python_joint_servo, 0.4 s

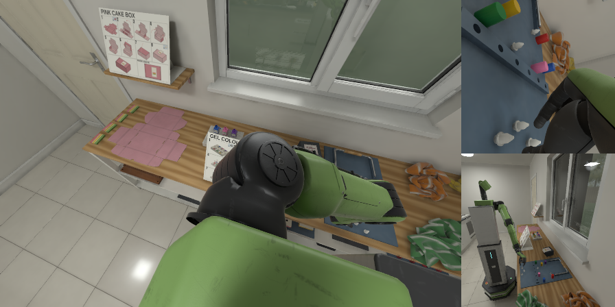R joints -65 18 54 -42 127, -440 -378 817, -52 24 -82, -57 -81 13, 15, tips 15 26 125, 15 68 126, 6 43 74, -10 40 66. Torso joints 860. Base. Head -72 56. Camera 72 -68 1603, 17 -53 -83, -95 -31 0
arm.servo_j([-1.138, 0.310, 0.939, -0.733, 2.225])
arm.gripper.move(0.015)
arm.move_thumb(0.015, 0.026, 0.125)
arm.move_index(0.015, 0.068, 0.126)
arm.move_middle(0.006, 0.043, 0.074)
arm.move_ring(-0.010, 0.040, 0.066)
torso.move(0.860)
base.move(0.000, 0.000, 0.000)
head.move(-1.257, 0.977)

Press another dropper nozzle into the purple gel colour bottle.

arm.servo_j([-1.137, 0.310, 0.911, -0.658, 2.234])
arm.move_middle(0.007, 0.043, 0.074)
